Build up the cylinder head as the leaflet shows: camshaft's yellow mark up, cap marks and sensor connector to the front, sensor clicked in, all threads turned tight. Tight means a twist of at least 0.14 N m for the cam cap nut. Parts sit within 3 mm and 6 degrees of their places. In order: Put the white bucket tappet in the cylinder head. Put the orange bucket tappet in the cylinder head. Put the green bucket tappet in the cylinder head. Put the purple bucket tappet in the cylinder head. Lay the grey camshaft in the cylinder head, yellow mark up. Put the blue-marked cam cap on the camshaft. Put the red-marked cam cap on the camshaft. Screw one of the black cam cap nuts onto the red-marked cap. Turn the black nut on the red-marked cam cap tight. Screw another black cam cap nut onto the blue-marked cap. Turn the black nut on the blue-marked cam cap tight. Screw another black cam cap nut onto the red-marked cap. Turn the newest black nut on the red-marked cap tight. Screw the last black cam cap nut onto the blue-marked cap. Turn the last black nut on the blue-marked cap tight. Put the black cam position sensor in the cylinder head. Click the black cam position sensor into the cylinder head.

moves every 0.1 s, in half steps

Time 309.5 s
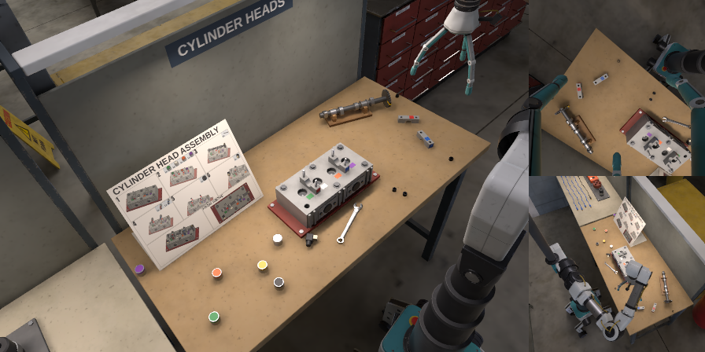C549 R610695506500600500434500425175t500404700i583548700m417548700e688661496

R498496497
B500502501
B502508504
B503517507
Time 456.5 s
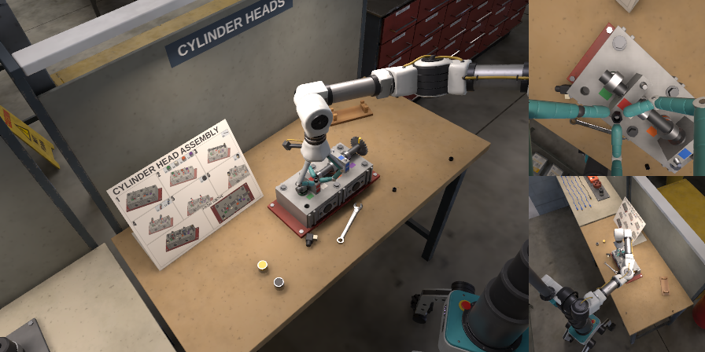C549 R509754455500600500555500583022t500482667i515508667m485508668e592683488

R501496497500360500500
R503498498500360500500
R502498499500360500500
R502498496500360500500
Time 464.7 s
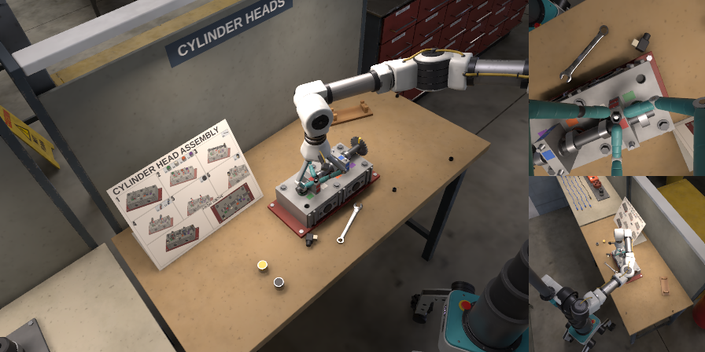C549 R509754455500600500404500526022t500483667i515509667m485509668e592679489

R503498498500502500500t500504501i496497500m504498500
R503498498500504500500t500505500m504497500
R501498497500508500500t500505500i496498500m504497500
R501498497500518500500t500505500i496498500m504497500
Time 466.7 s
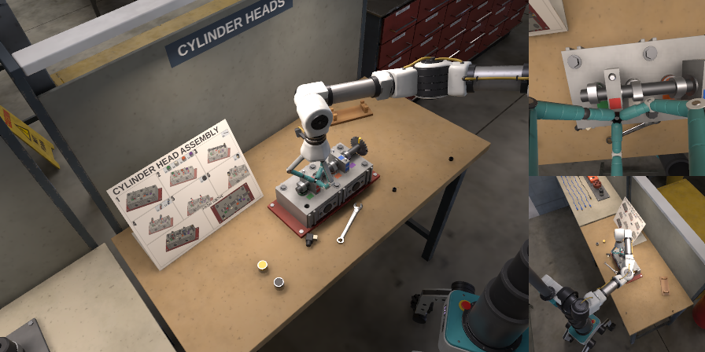C549 R509754455500600500600500496008t500490666i509506667m491505667e593685487

R501496497502640499500
R501496497501640502500i491493494
R501496497501640502500
R502496496500642500500
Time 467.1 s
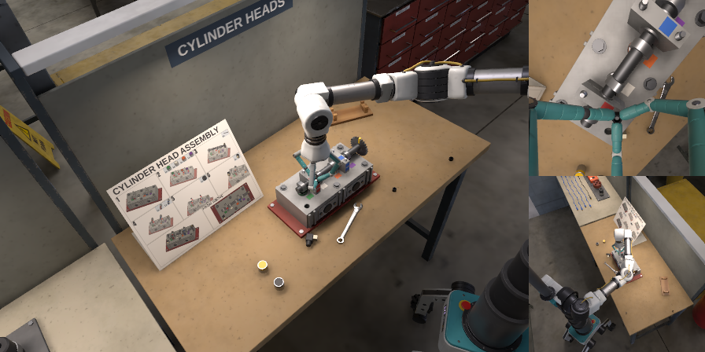C549 R509754455500600500564500423008t500490666i509506667m491505667e593688486

R501496497500642500500
R501496497500640500500e500518488
R501496497500640500500
R501498497500640500500
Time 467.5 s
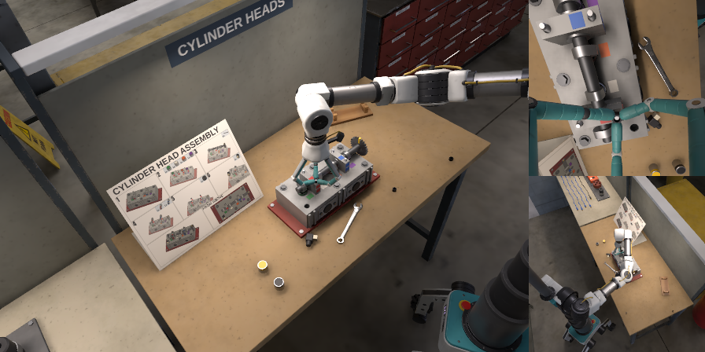C549 R509754455500600500484500401008t500490666i509506667m491505667e594691485

R501496497502632499500
R501496497502594499500
hold
R501496497500516500500
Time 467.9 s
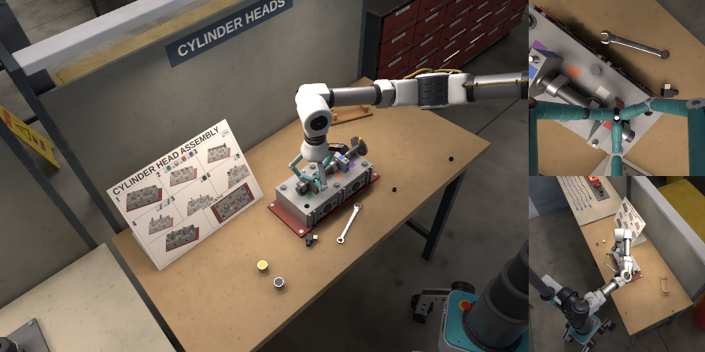C549 R509754455500600500430500428008t500490667i509505667m491505667e593693484

hold
hold
R501496497500498500500t500505498i493495496m507496496
R501496497500494500500t500502499i497498499m503498499
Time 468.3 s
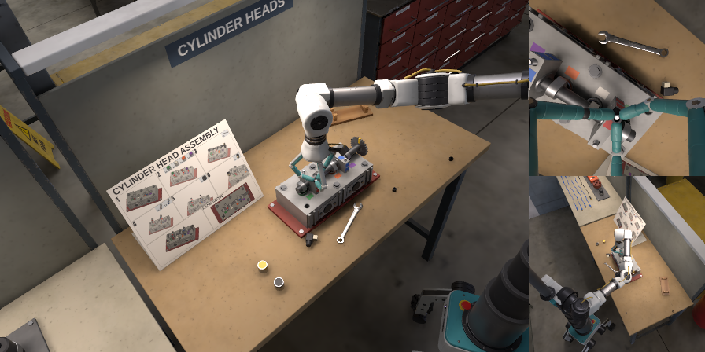C549 R509754455500600500429500429009t500489667i509505667m491505667e594693484

R501496497500480500500t500499500i501500500m499500500
R502496499502460499500i501501500m499501500
R502498499502424499500t500499499i502501499m498501499
R503498498502392499500t500498499i502501499m498502499
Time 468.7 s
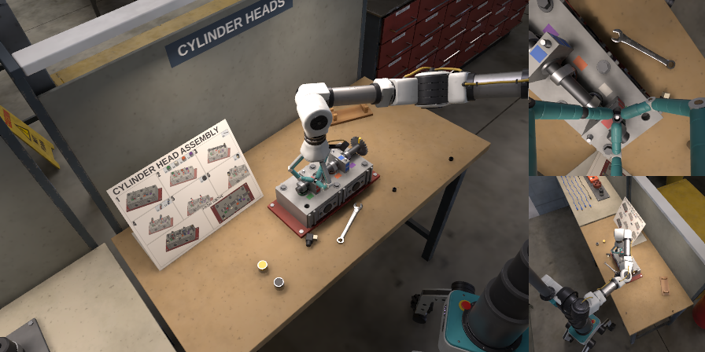C549 R509754455500600500454500411013t500487667i511507667m489506667e593692484

R502498496500370500500t500495500i504502500m496503500
R501498497500362500500
R501498497500360500500
R502498496500360500500e498490504
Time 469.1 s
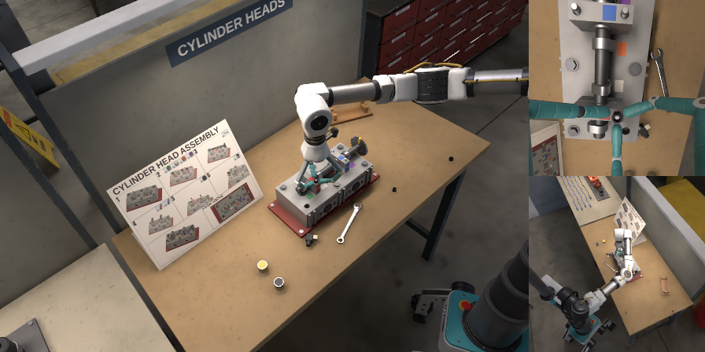C549 R509754455500600500534500406021t500483667i515508667m485509667e593689486

R502498496500362500500
R502498496500362500500
R502496499500360500500
R502498499500360500500
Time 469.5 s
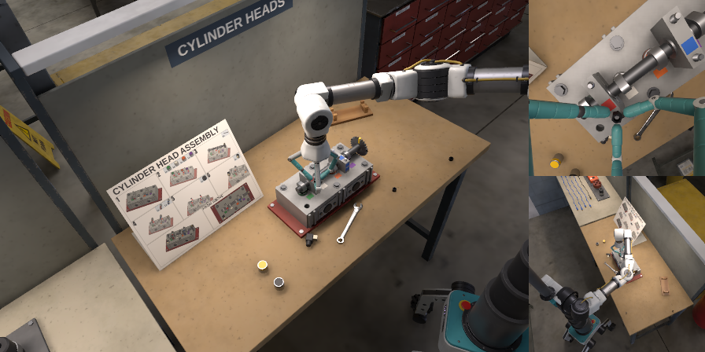C549 R509754455500600500593500463022t500483667i515509667m485509667e593687486

R502498499500360500500
R501498497500360500500
R501496497500360500500
R501498497500360500500
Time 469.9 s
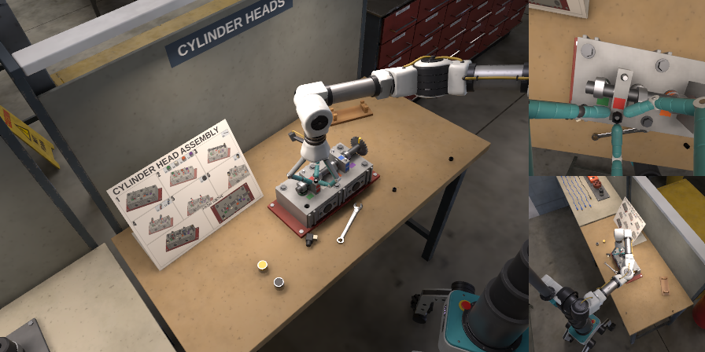C549 R509754455500600500589500545022t500483667i515509667m485509667e592684487

R501498497500362500500e500496500
R502496499500362500500
R503498498500360500500
R503498498500360500500
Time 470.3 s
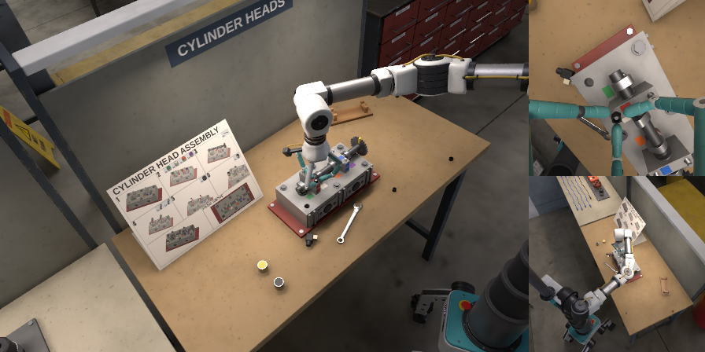C549 R509754455500600500526500596022t500483667i515509667m485509667e592683488

R502498496500360500500
R501498497500360500500
R500496496500360500500
R501496497500360500500
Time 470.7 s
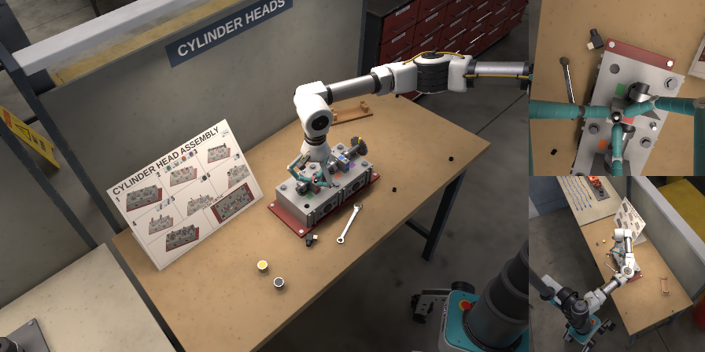C549 R509754455500600500445500584022t500483667i515509667m485509667e592681488

R502496496500360500500
R503498498500368500500
R501498497500408500500
R501498497500452500500
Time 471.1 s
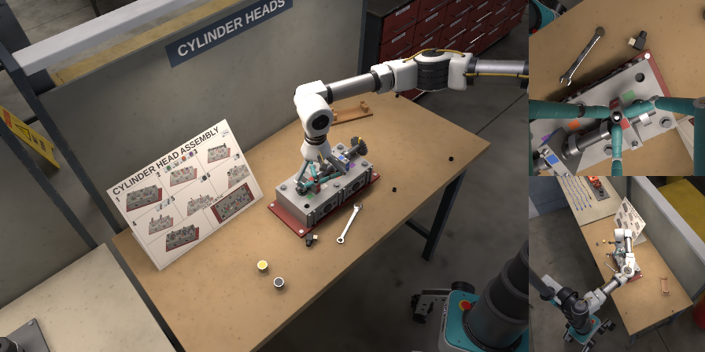C549 R509754455500600500404500530022t500483667i515509667m485509667e592679489

hold
hold
hold
Rt500502501i498499501m502499501
R501498497500502500500t500504501i496498501m504498501
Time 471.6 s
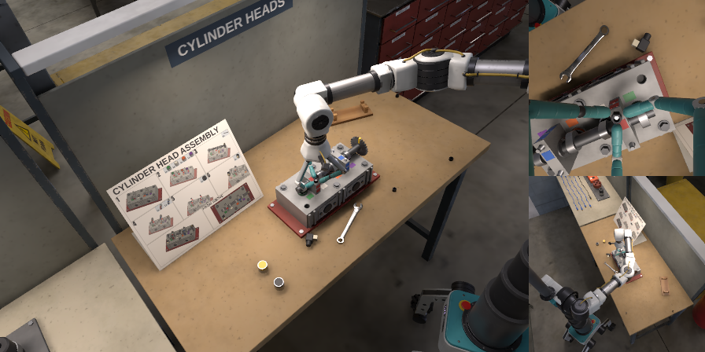C549 R509754455500600500403500526019t500484668i514508668m486508668e592679489

R501498497500504500500t500505500i496498500m504498500
R502498496500508500500t500505500i495497500m505497500
R503498498500518500500t500505500i495497500m504497500
R502498499500534500500t500499500m500499500
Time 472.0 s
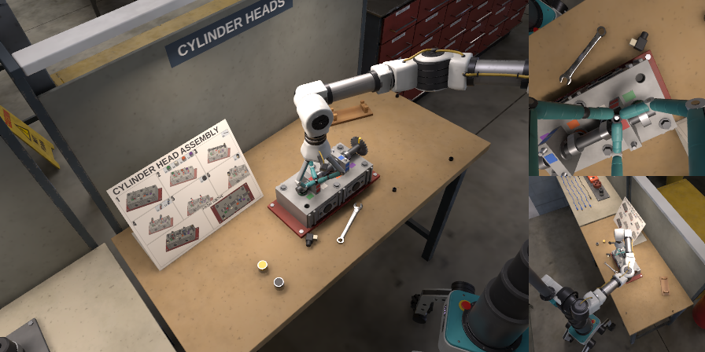C549 R509754455500600500406500533010t500489669i510506669m490506669e592679489

R501498497500570500500t500503497i496498497m504497497e499512494
R501498497502604499500t500506496i493496495m507496495
R502498496500628500500t500507496i493497495m507496495
R502498496500638500500t500507496i492496495m508495495
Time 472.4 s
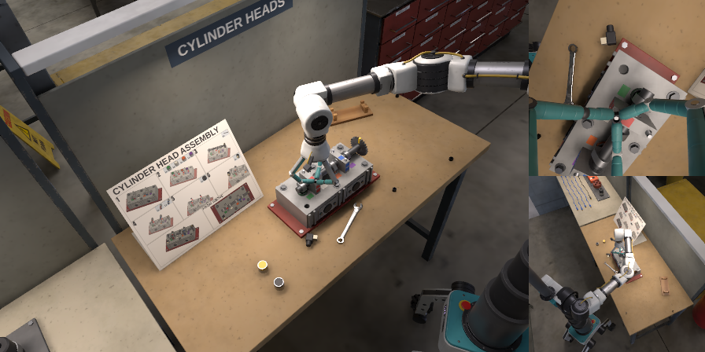C549 R509754455500600500442500582009t500489667i509505668m491506667e592681488

R502496496501640502500t500508495i491495494m509494494
R502496496500640500500i490494494m510494494
R502496496500640500500
R502496496500642500500i490494493
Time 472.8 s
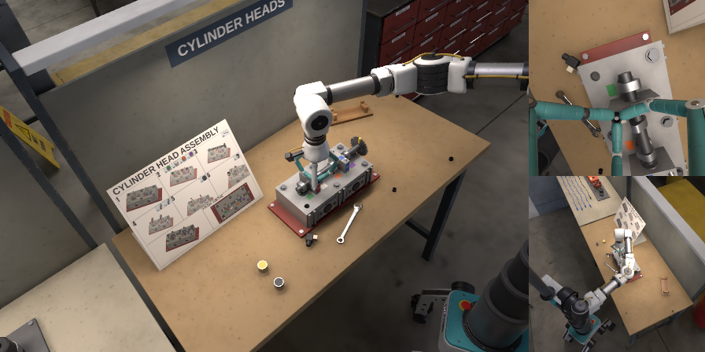C549 R509754455500600500523500597008t500490666i509506667m491505667e592682488

R502496496501642502500e502518495
R502496496501640502500
R501496497500640500500
R501496497500640500500
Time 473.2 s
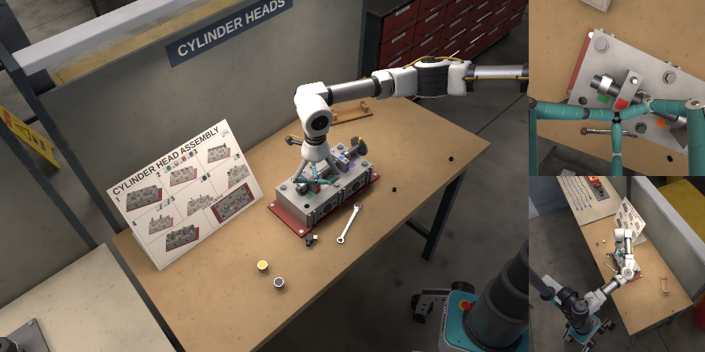C549 R509755455500600500588500547008t500490666i509506667m491505667e593685488

R501496497500642500500
R501496497500640500500
R501496497502640499500
R501496497502640499500
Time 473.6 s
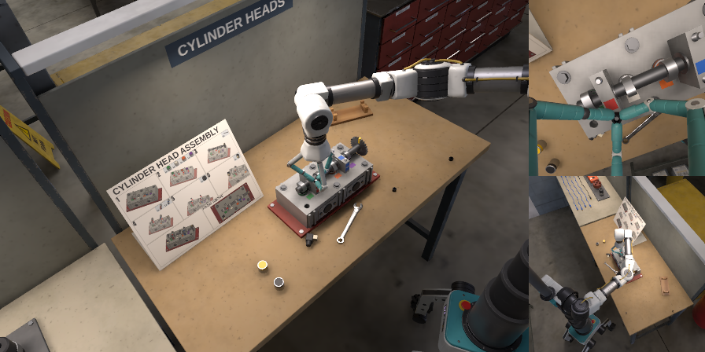C549 R509755455500600500594500465008t500490666i509506667m491506667e593686487

R501496497502642499500
R501496497501642502500
R501496497501640502500e501520490
R501496497500640500500
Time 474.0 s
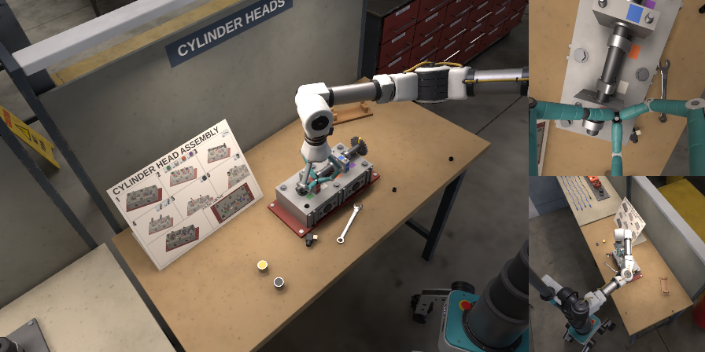C549 R509755455500600500536500407008t500490666i509506667m491506667e593689486

R501496497500640500500
R501496497500640500500
R501496497500640500500t500507497i490493493
R501496497500634500500
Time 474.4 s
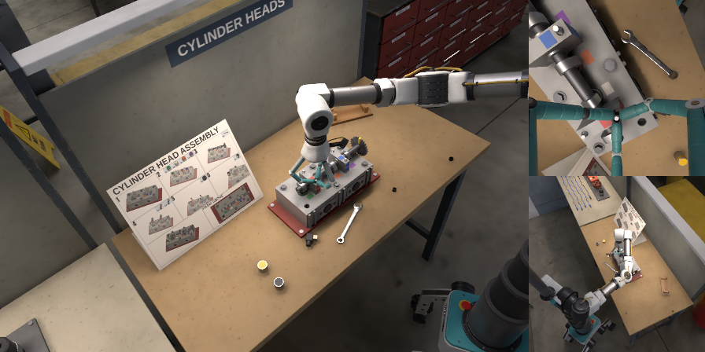C549 R509755455500600500454500411008t500489667i509505667m491505667e594692485

R501496497500594500500
R502496499500550500500
Rt500506497i491495494m509496495
Rt500505498i493495495m507497496
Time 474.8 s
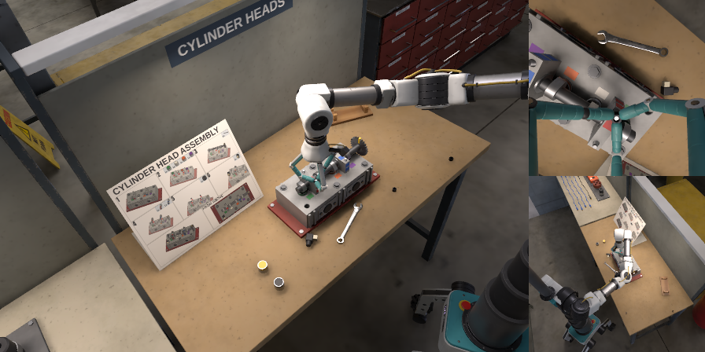C549 R509755455499600500428499430008t500489667i509505667m491505667e594693484

hold
Rt500504498i495496496m506497497
R502494499502498499500t500501499i498499499m502499499
R501490497502492499500t500499500i500501500m499500500
R501490497500478500500t500499500i501501500m499500500
R502492496500458500500t500498500m498501500
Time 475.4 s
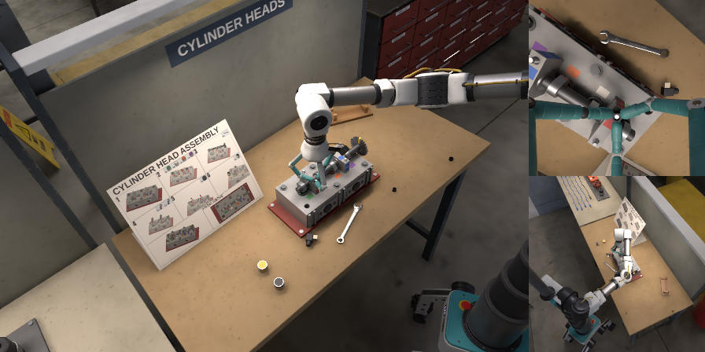C549 R509754455500600500432500427012t500487668i510506668m490506668e593692484

R503496498500424500500t500498500i502501500m498501500
R502498496500392500500t500495500i505502500m496503500
R501498497500372500500t500497500
R501498497500364500500t500498500
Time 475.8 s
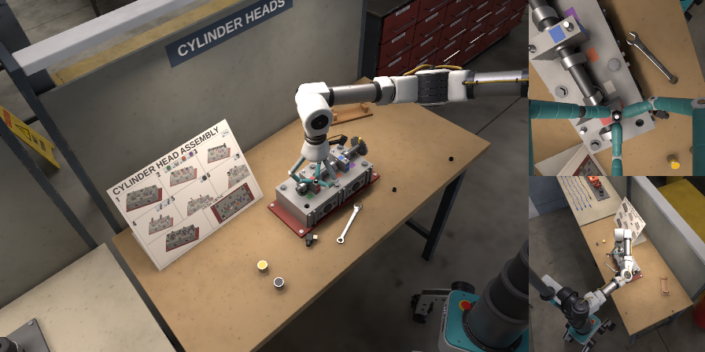C549 R509754455500600500481500402021t500483668i515508668m486508668e593690485

R501498497500362500500m499500500
R502498496500360500500e497490502
R501496497500360500500i499500500
R502498499502360499500
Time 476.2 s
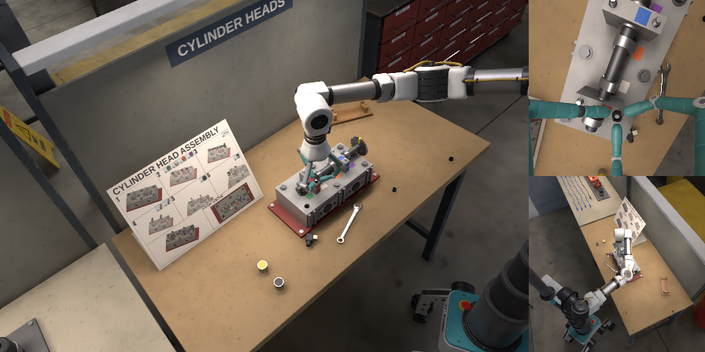C549 R509754455500600500561500421022t500483668i515509668m485508668e593688486

R502498499500360500500
R502498496500360500500
R502496496500360500500
R501496497500360500500
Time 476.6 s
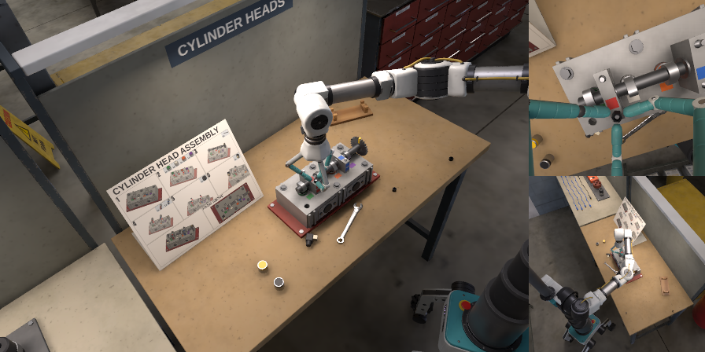C549 R509754455500600500600500493021t500483668i515509668m485508668e593685487

R502498499500360500500
R502498499500362500500
R502498499500362500500e501496502
R501496497500360500500
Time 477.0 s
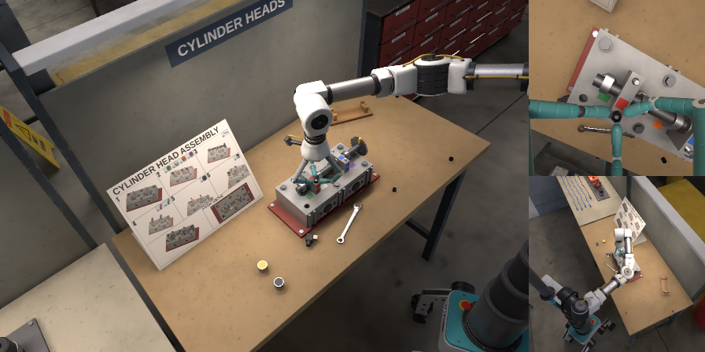C549 R509753455500600500572500569021t500483668i515509668m485508668e592683488

R502498496500360500500
R502498496500360500500
R502498496500360500500
R501498497500360500500
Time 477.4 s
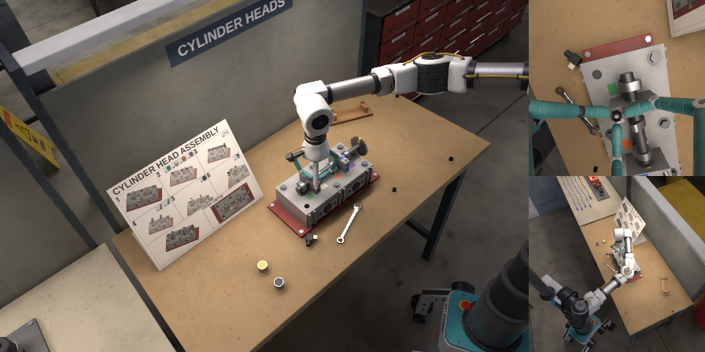C549 R509754455500600500496500600021t500483668i515509668m485508668e592681488

R501496497500360500500
R502496499500360500500
R502496496500360500500
R501498497500368500500
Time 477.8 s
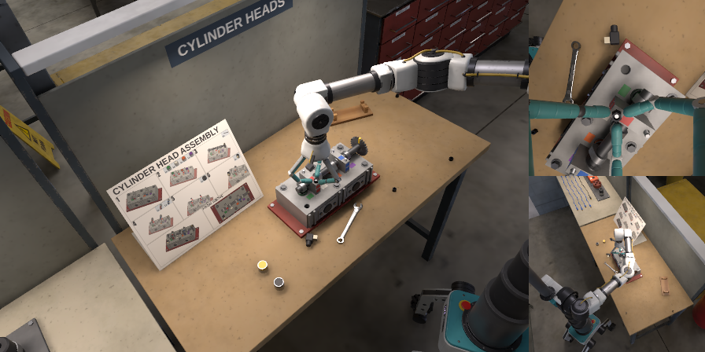C549 R509753455500600500422500563021t500483668i515509668m485508668e592679489

R501498497500408500500
R501498497500452500500
hold
hold
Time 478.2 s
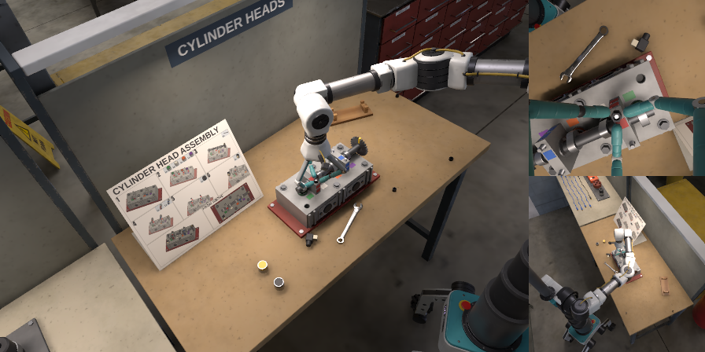C549 R509754455500600500404500527021t500483668i515509668m485508668e592679489

hold
R502498499500502500500t500503500i497498500m503499500
Rt500505500i495497500m504497500
R502498499500504500500t500505500m504497500
